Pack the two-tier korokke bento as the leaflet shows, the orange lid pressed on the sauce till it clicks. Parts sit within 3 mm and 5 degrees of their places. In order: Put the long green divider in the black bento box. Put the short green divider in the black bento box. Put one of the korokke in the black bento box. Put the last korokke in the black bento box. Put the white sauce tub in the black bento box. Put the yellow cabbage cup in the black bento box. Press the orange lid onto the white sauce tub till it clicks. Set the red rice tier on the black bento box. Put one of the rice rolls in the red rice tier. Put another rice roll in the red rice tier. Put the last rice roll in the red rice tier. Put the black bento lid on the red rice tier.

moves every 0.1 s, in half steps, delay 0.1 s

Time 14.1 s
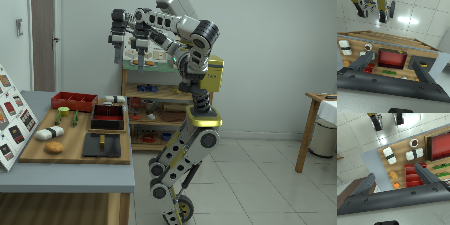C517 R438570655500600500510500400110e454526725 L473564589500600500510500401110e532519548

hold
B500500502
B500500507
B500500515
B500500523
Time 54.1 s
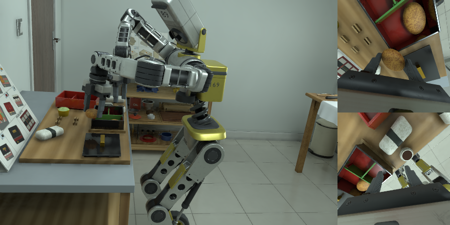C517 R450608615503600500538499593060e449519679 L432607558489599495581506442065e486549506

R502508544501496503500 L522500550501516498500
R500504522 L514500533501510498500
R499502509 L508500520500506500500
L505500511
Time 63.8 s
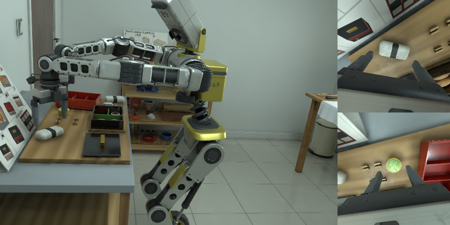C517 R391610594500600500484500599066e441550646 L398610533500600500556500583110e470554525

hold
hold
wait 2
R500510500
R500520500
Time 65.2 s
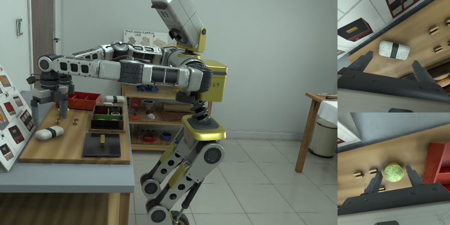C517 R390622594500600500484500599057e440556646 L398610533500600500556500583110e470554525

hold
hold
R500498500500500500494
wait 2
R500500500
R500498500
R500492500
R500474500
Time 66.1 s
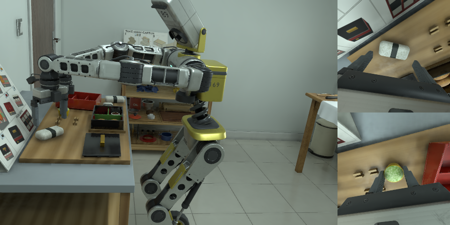C517 R390621594500600500484500599049e440556646 L398610533500600500556500583110e470554525

R503452499
R513440499
R530442498
R552454498501500498500
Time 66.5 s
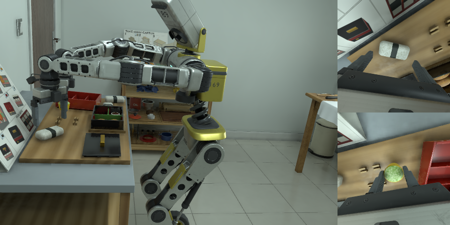C517 R391613594500600500484500599049e440551647 L398610533500600500556500583110e470554525

R574474496e501446542
R590490494
R596498496
R594500495
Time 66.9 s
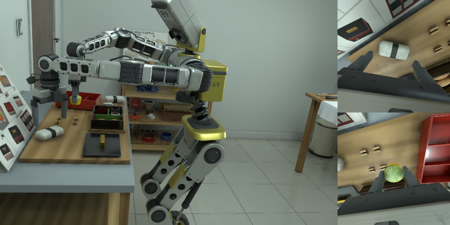C517 R409606593500600500484500599049e441537658 L398610533500600500556500583110e470554525

R588500493
R576500493
R563500496
R547500497
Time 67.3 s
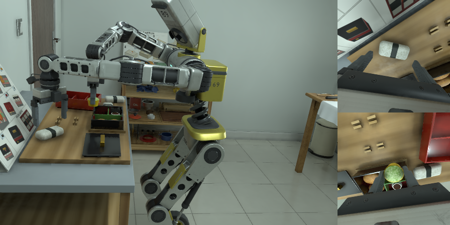C517 R425606592500600500484500599049e442533660 L398610533500600500556500583110e470554525

R530500498
R516500498
hold
R503500499
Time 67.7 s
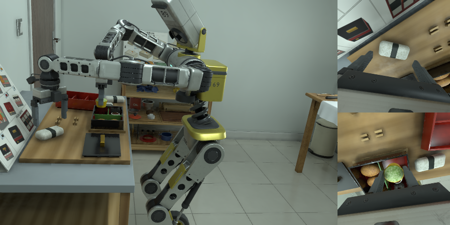C517 R433606592500600500484500599049e442531661 L398610533500600500556500583110e470554525

hold
hold
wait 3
R498506499
R497514501
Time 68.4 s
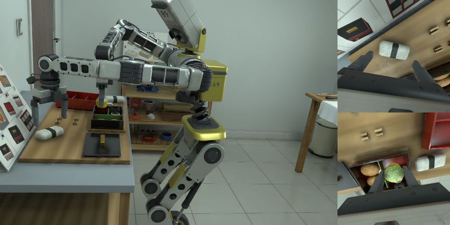C517 R433606592500600500484500599049e442532661 L398610533500600500556500583110e470554525

R497526501
R500536500
R500540500499502502500
R500538500
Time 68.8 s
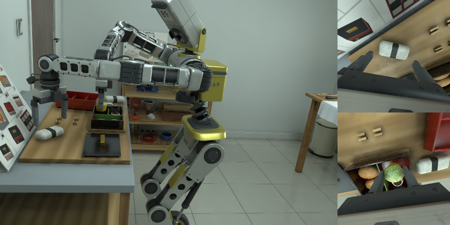C517 R432611592500600500484500599049e442534660 L398610533500600500556500583110e470554525

R500532500
R502528501
R500520500
R500512500500500500510
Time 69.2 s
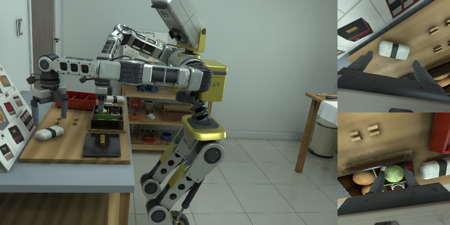C517 R433619592500600500485500599049e440537659 L398610533500600500556500583110e470554525

R500506500500500500507
hold
hold
hold
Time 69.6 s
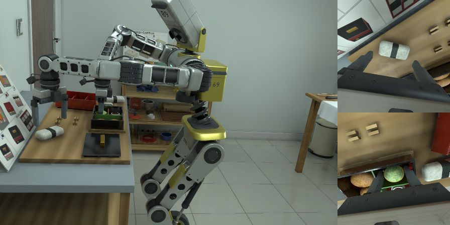C517 R433620592500600500484500599056e440538659 L398610533500600500556500583110e470554525

hold
R500492500
R500484500
R500468500
R500454500
R500454500
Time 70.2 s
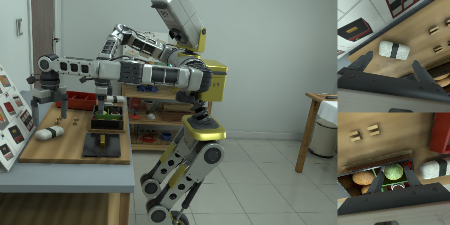C517 R433617592500600500485500599056e441536659 L398610533500600500556500583110e470554525

R498466503501500498504
R485480516500506500500
R471494533500512500500
R453500553500518500500e500494540
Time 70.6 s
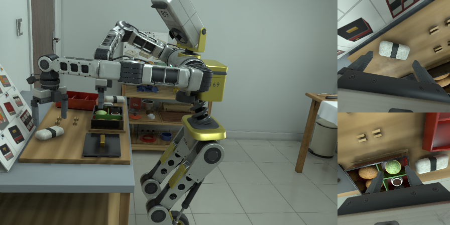C517 R431609593500600500486500599060e442533662 L398610533500600500556500583110e470554525

R442500567500522500500
R436498575500526500500
R434500579500526500500
R432500578500526500500
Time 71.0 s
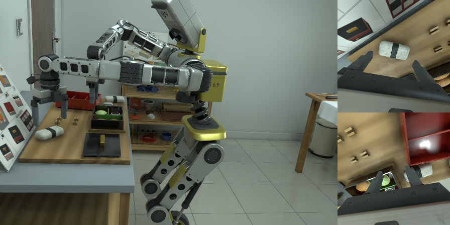C517 R419609607500600500502500600060e441533673 L398610533500600500556500583110e470554525

R432502578502526501500
R432502578502526501500
R434500579500528500500
R434500579500528500500
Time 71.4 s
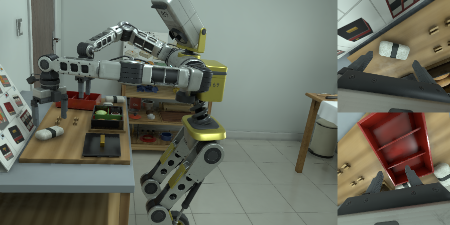C517 R403609626500600500525500597060e441536686 L398610533500600500556500583110e470554525

R432500578500526500500
R432500578500526500500
R434500579502526501500
R437500574502524501500
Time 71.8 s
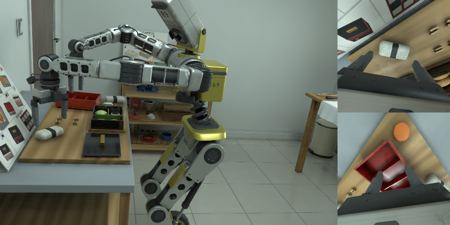C517 R390609641500600499542501591060e441539690 L398610533500600500556500583110e470554525

R444500564500522500500
R457500548500518500500
R472500532502512501500
R487500516
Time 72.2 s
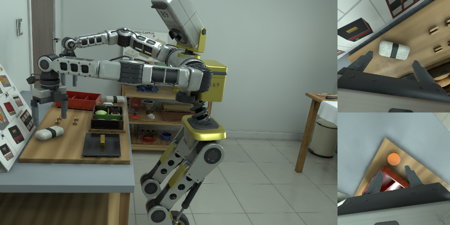C517 R377609656500600499557500582060e440544689 L398610533500600500556500583110e470554525

R496500507
hold
hold
hold
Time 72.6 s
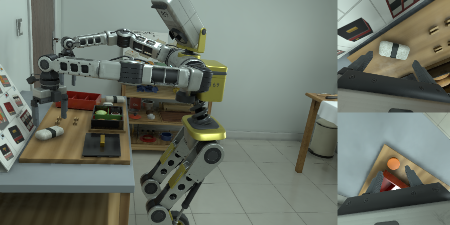C517 R376609657500600500558500582060e440544689 L398610533500600500556500583110e470554525

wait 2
R498512499500502500500
R498526499
R498540499e496512495
R500548500
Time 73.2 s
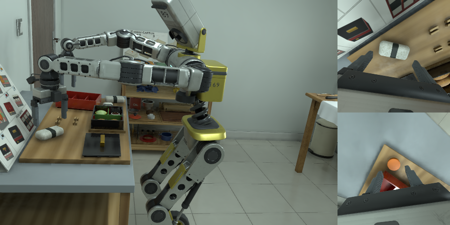C517 R375612657500600500559500581060e439545689 L398610533500600500556500583110e470554525

R500550500
R500544500
R500532500e496524502
R500520500500500500460e500522507
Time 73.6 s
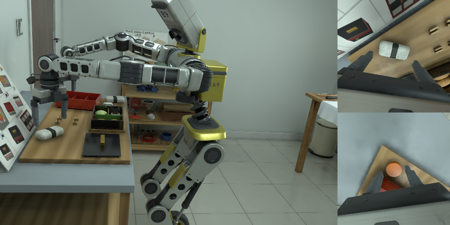C517 R375622657500600500559500581060e438549688 L398610533500600500556500583110e470554525

R499508502500500500460e501508503
R500500500500500500460
R500500500500500500490
R500500500500500500490
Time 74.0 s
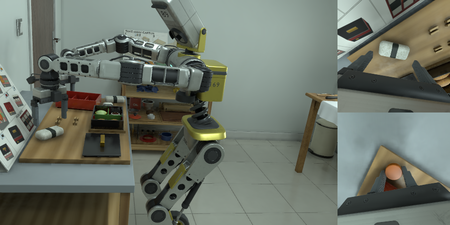C517 R375624657500600500559500581044e438552689 L398610533500600500556500583110e470554525

R500500500500500500490
R500500500
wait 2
R500494500
R500484500
R500462500
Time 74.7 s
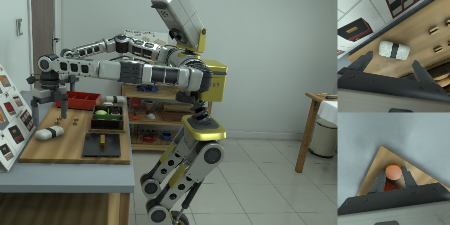C517 R375623657500600500559500581044e438551689 L398610533500600500556500583110e470554525

R500444500
R500436500
R503442499
R506460494500498500500
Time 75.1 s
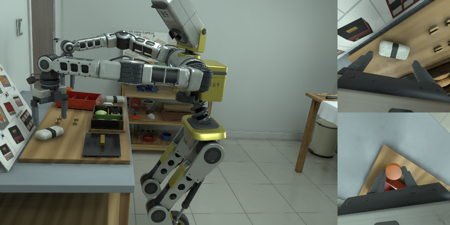C517 R375612657500600500559500581044e439547690 L398610533500600500556500583110e470554525

R513478487500496500500
R533492471500490500500
R551498455498484499500
R566500443499478497500
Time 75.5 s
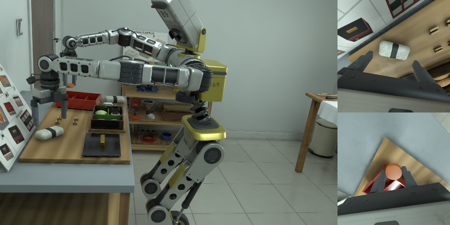C517 R381607653500600500554500584044e440543691 L398610533500600500556500583110e470554525

R573500436501476498500
R575500432500476500500
R577500431498476499500
R575500432498476499500
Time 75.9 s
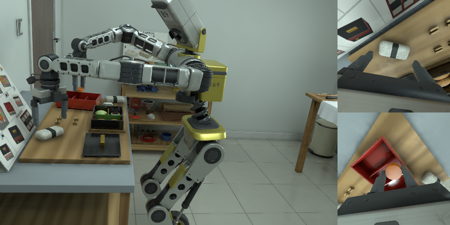C517 R399607637500600500536500593044e442538692 L398610533500600500556500583110e470554525

R575500432500476500500
R578500432500476500500e500480471
R578500432498476499500e499480466
R575500432499476497500
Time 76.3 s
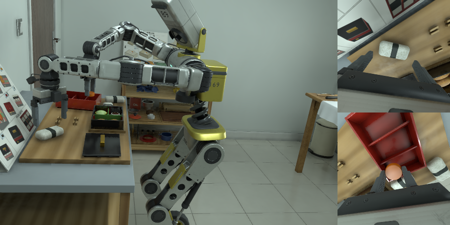C517 R414607624500600500521500598044e442535689 L398610533500600500556500583110e470554525

R575502432501476498500
R575504432500476500500
R575502432500478500500
R572504437498478499500
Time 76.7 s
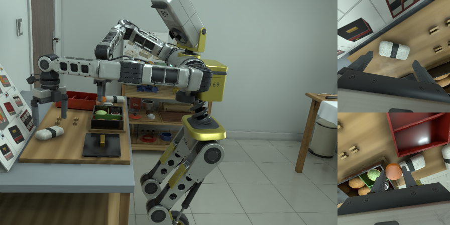C517 R431608609500600500503500600044e442532679 L398610533500600500556500583110e470554525

R567504441498478499500
R556504451500482500500
R544504462500486500500
R529502474498492499500
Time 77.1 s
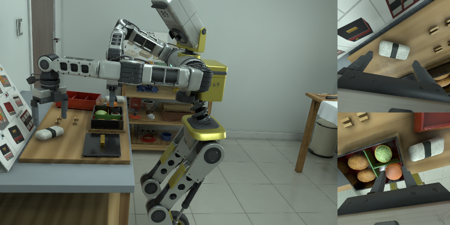C517 R445609597500600500487500599044e442531665 L398610533500600500556500583110e470554525

R517502485498496499500
R507502493
R502500497500498500500
hold
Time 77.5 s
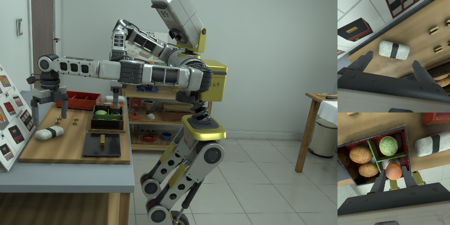C517 R448609594500600500485500599044e442531663 L398610533500600500556500583110e470554525

hold
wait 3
R502506501
R502514501
R502524501
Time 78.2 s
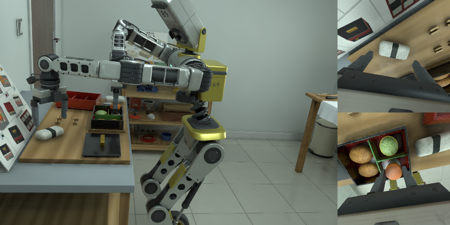C517 R448610594500600500484500599044e442532663 L398610533500600500556500583110e470554525

R502530501
R500530500
R500526500
R500518500
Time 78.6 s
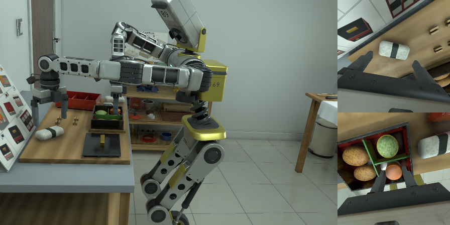C517 R448616595500600500484500599044e441534662 L398610533500600500556500583110e470554525

R501512498
R500510500
R500512500
R500518500
